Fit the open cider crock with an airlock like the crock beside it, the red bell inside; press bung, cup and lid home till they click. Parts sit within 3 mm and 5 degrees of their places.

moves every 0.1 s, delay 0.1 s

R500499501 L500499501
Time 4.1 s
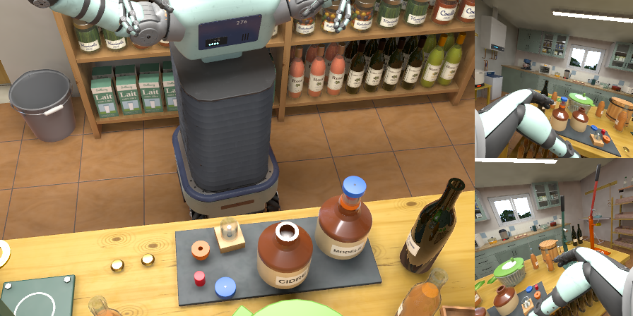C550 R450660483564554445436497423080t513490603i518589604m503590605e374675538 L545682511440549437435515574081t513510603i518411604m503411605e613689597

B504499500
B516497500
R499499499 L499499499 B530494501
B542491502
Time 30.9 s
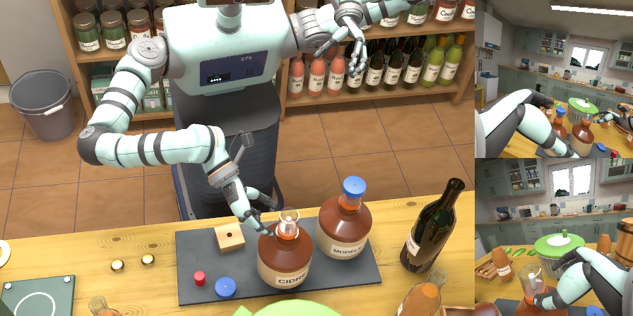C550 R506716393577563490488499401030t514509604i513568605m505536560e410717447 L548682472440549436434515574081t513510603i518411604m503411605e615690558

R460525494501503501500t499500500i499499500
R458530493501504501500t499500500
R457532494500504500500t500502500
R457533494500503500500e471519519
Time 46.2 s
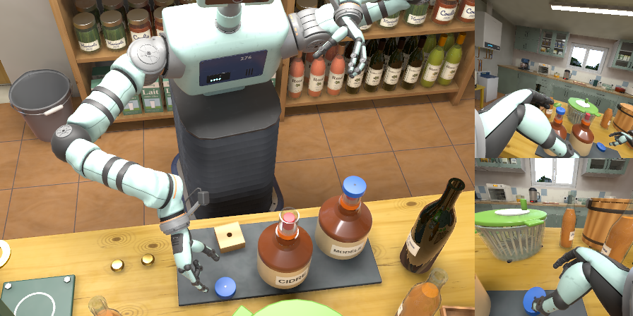C550 R478748379565574484473502404041t513503605i512576605m505536562e396723452 L548682472440549437434515574081t513510603i518411604m503411605e615689559

R497513504499498499500
R499506502
R499503501
hold
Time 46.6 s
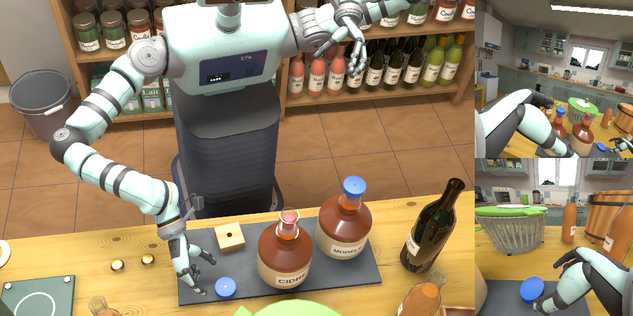C550 R477754380566573484476501403041t513503605i512576605m505536562e393728455 L548682472440549437434515574081t513510603i518411604m503411605e615689559

hold
R500498501499500500500
hold
hold
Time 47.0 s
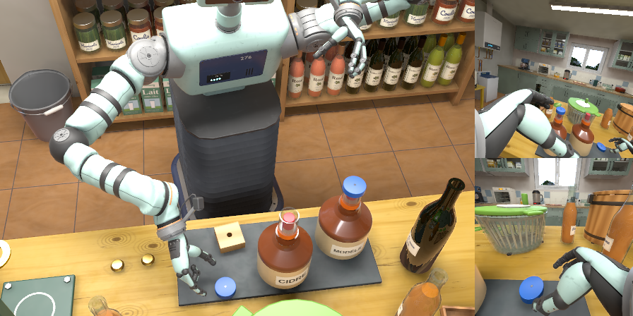C550 R477754380566573484476500403041t513503605i512576605m505536562e393728455 L548682472440549437434515574081t513510603i518411604m503411605e615689559

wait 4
R501498501
hold
R500498501
hold
hold
R506504500
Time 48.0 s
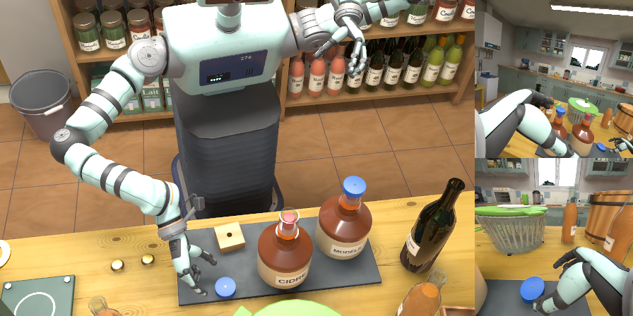C550 R477754380566573484476500403041t513503605i512576605m505536562e394728455 L548682472440549437434515574081t513510603i518411604m503411605e615689559

R513511499
R516515498
R516516498
R512512499
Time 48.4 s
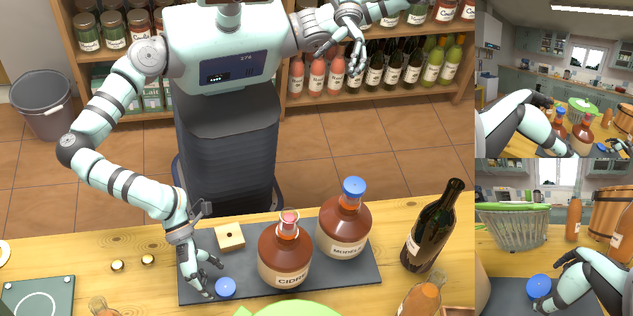C550 R483759379566573484476500403041t513503605i512576605m505536562e399733453 L548682472440549437434515574081t513510603i518411604m503411605e615689558

R507506500t500502500i500496500
R503502500t500504500i500494500
R502500501i500494500
Rt500504500i500494500
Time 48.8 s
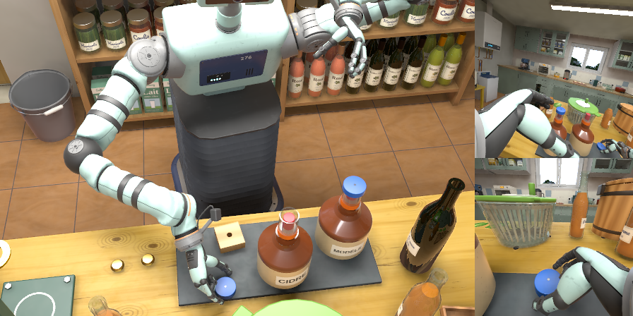C550 R486762379566573484476500403036t513505605i512572605m505536562e401734452 L548682472440549437434515574081t513510603i518411604m503411605e615689559

Rt500503500i500494500
Rt500503500i500495500
Rt500504500i500495500
Rt500499500i500499500
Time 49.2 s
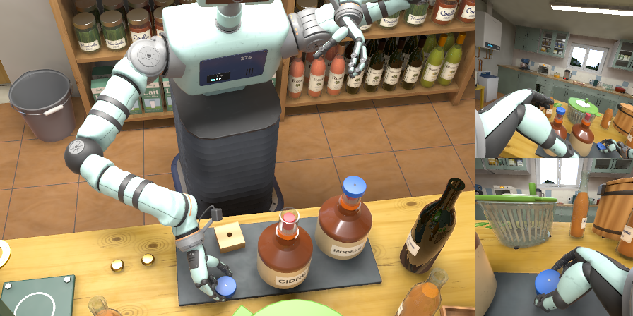C550 R486762379566573484476500403030t513508605i512565605m505536562e401734452 L548682472440549437434515574081t513510603i518411604m503411605e615689559

Rt500505500i501494500
Rt501512499i502488498m500500498
Rt501518498i502484497m500500497
R499497501
R500488501t501519498i501484497m500500497
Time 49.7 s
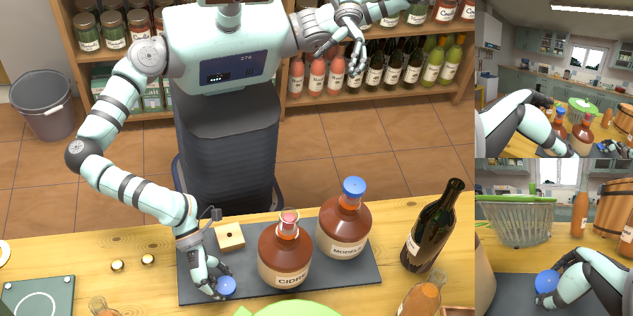C550 R486762379566573484476500403028t513510605i513563605m505536560e401734452 L548682472440549437434515574081t513510603i518411604m503411605e615689559

R503477502500499500500
R506464503m500500497
R510454504t501517497i502483496
R512448505
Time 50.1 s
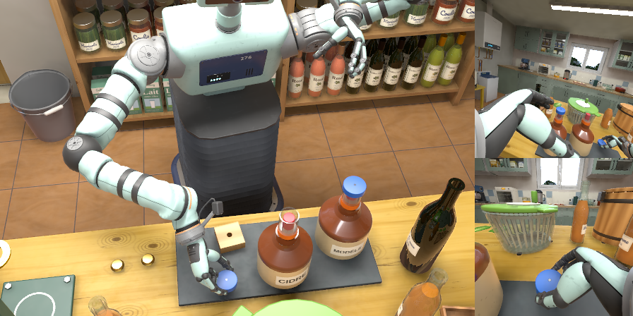C550 R488751379566573484477500403027t513511605i513564605m506536557e403726450 L548682472440549437434515574081t513510603i518411604m503411605e615689559

R513447506m500500498
R515447506
R516447507
R519448508500499500500m500501498
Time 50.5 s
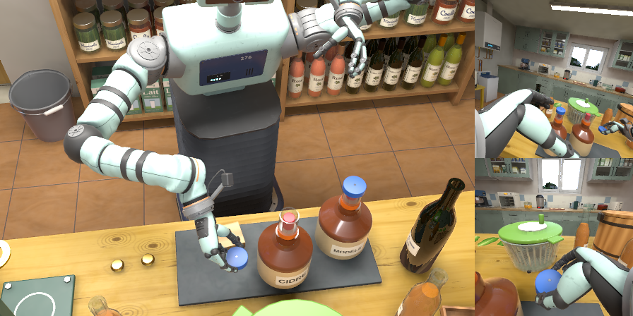C550 R494728381566573484477500403027t513510604i513564605m506536555e408714447 L548682472440549436434515574081t513510603i518411604m503411605e615689559

R521451509
R522458510
R521468510500499500500
R516479508
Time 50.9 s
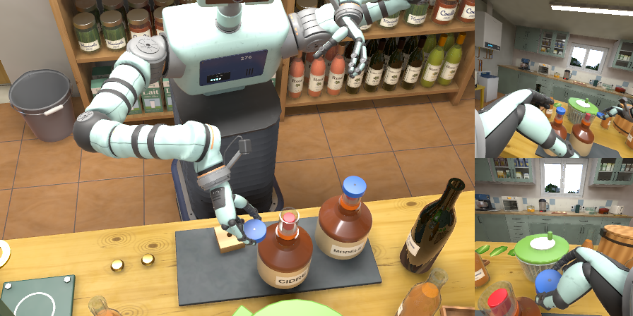C550 R504709385566574485478500402028t513510604i513564605m506537553e418703446 L548682472440549436434515574081t513510603i518411604m503411605e615689559

R511488506
R506494504
R502497502
hold
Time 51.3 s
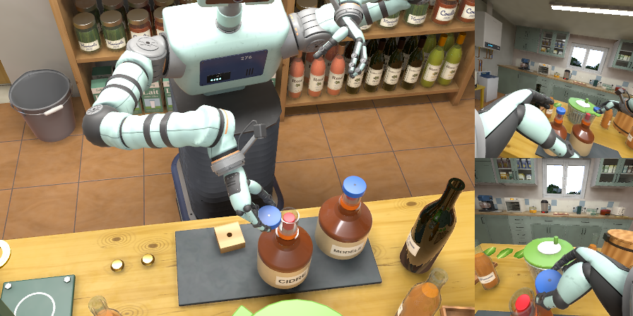C550 R509705387566574486478500402028t513510604i513564605m506537553e421701445 L548682472440549437434515574081t513510603i518411604m503411605e615689559

hold
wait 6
R507498504500500503500
R516498507501500507500
R522498510502500509500e528490500
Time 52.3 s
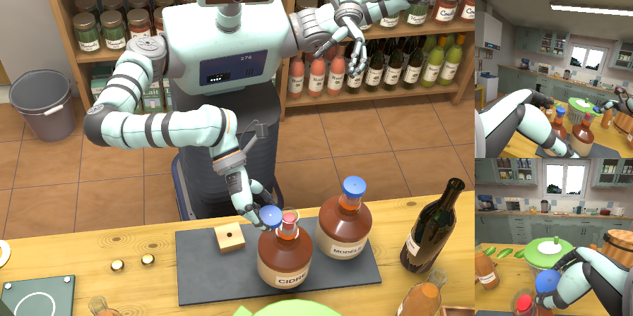C550 R511705388564576486479500402028t513510604i513564605m506537553e425698445 L548682472440549437434515574081t513510603i518411604m503411605e615689559

R522499511502500510500
R517501508501500508500
R510503505500500505500
R504505503
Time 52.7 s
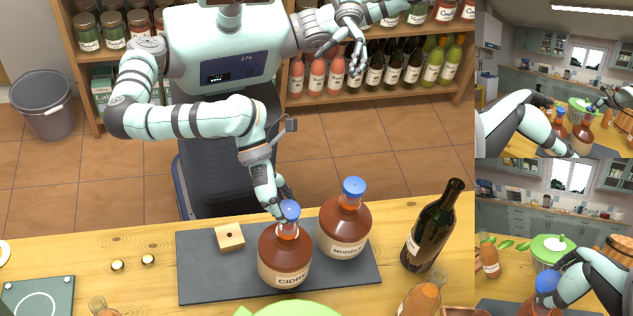C550 R519706391553584488479499402028t513510604i513564605m506537553e435694446 L548682472440549436434515574081t513510603i518411604m503411605e615689558

R500505502
R498504501
R497502501
R496500502
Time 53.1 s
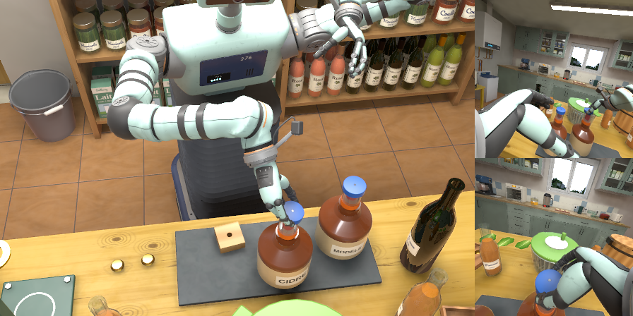C550 R520708391553584488478499402028t513510604i513564605m506537553e435695446 L548682472440549437434515574081t513510603i518411604m503411605e615689558

R496499502
R497499501500500497500
R497500501499500494500
R497501501498500492500
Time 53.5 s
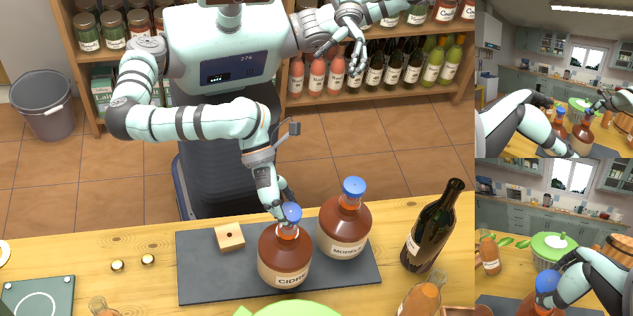C550 R519709392554583488478500402028t513510604i513564605m506537553e433696445 L548682472440549436434515574081t513510603i518411604m503411605e615689558

R497501501498500491500
R498502501499500491500
R499502501499500493500t502517498
R499500501499500496500
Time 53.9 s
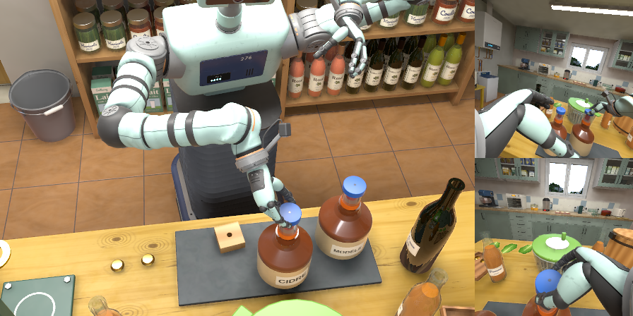C550 R519710392565575486478500402028t513510604i513563605m506537553e428702444 L548682472440549437434515574081t513510603i518411604m503411605e615689558

hold
hold
R498499501t501513499i501488498
R498500501t500505500i500496500
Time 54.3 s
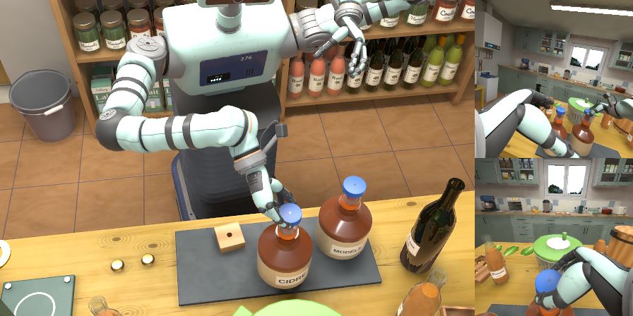C550 R519710392567573485478500402028t514510605i513563605m506537553e427703444 L548682472440549437434515574081t513510603i518411604m503411605e615689558

Rt500499500i500501500
R499499501t500499500i500501500
Rt500498500i500501500
Rt500498500i500502500
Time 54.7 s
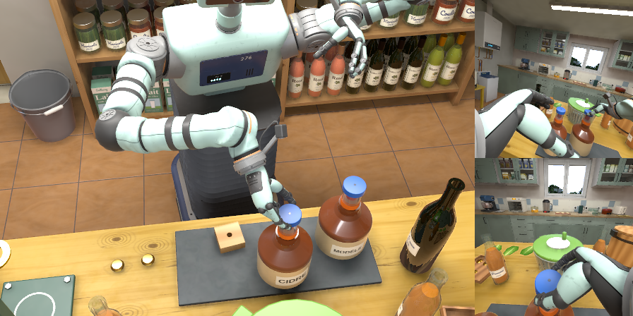C550 R519711392567573485478500402031t514508605i513566605m506537553e427703444 L548682472440549437434515574081t513510603i518411604m503411605e615689558

Rt500495500i500507500m500500501
R499497501t499494500i500510500m500499505
R498490501t499497500m500500505
R497484501500500501500i500504500m500500505
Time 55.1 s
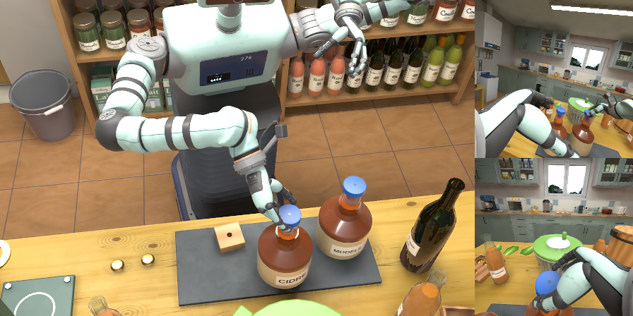C550 R519710392567573485478500402038t513504605i513572605m506537554e427703444 L548682472440549437434515574081t513510603i518411604m503411605e615689558

R497486500499500503500m500500505
R498491498499500506500
R499493495500501510500
R500494492500501513500m500500501
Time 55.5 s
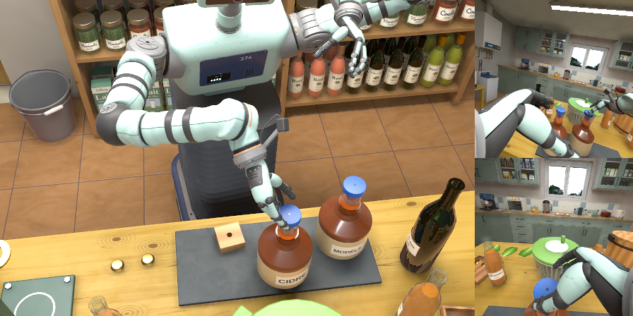C550 R518706391561578485478498402041t513503605i513576605m506537561e431697445 L548682472440549436434515574081t513510603i518411604m503411605e615689558

R501494491499501516500
R500495491499501517500
R499496491499501516500
R498497492498501515500
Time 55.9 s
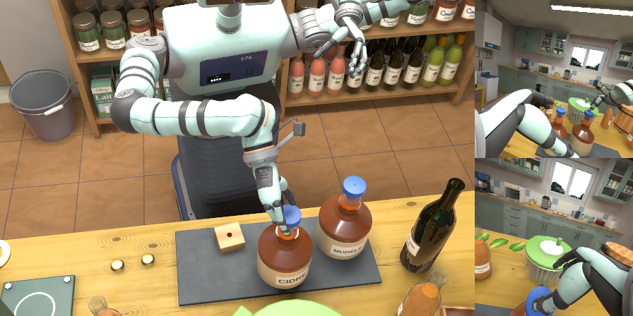C550 R518704386541590484478492403041t513503605i513576605m506537562e441689448 L548682472440549436434515574081t513510603i518411604m503411605e615689558

R498498494498501512500
R498498496499501509500
R498501498
R498505500
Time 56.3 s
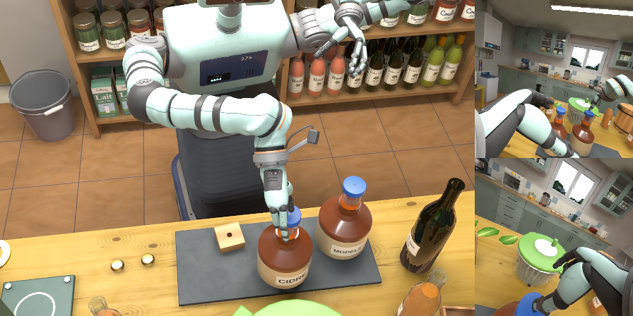C550 R517704383525595482479488403041t513503605i513576605m506537562e448686450 L548682472440549436434515574081t513510603i518411604m503411605e615689558

R499507501500500500500
R499507501
R499506501
R499508501
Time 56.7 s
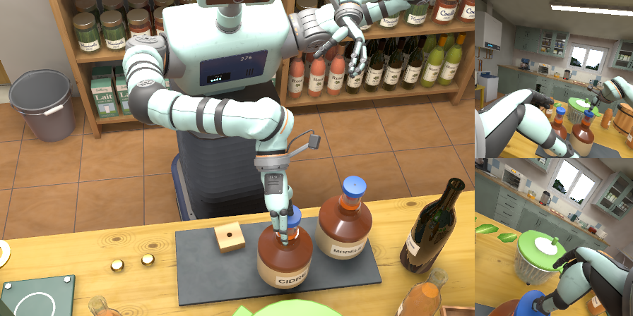C550 R517707383525595482479488403040t514503605i513576605m506537562e447687450 L548682472440549436434515574081t513510603i518411604m503411605e615689558

hold
hold
Rt497497500
Rt496497500
